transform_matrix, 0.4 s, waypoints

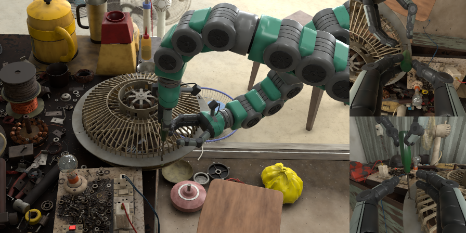R 766 214 143, 64 76 3, 76 -64 3, 31, tips 0 -25 145, 12 23 147, -12 23 147. L 788 252 220, 7 -2 -100, -41 91 -4, 12, tips 0 15 145, 12 -15 146, -12 -13 146. Camera 435 1195 1163, 24 -70 -67, -94 -35 3
right matrix: -0.044 0.764 0.644 0.766 -0.003 -0.644 0.765 0.214 0.999 0.032 0.031 0.143; gripper: 0.031; thumb: 0.000 -0.025 0.145; index: 0.012 0.023 0.147; middle: -0.012 0.023 0.147
left matrix: -0.910 -0.409 0.069 0.788 -0.411 0.911 -0.015 0.252 -0.056 -0.042 -0.998 0.220; gripper: 0.012; thumb: 0.000 0.015 0.145; index: 0.012 -0.015 0.146; middle: -0.012 -0.013 0.146

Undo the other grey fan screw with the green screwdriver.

right matrix: -0.044 0.764 0.644 0.766 -0.003 -0.644 0.765 0.215 0.999 0.032 0.031 0.143; thumb: 0.000 -0.025 0.146
left matrix: -0.910 -0.410 0.068 0.788 -0.412 0.911 -0.013 0.249 -0.057 -0.040 -0.998 0.219; gripper: 0.000; thumb: 0.000 -0.010 0.133; index: 0.012 0.008 0.135; middle: -0.012 0.008 0.135
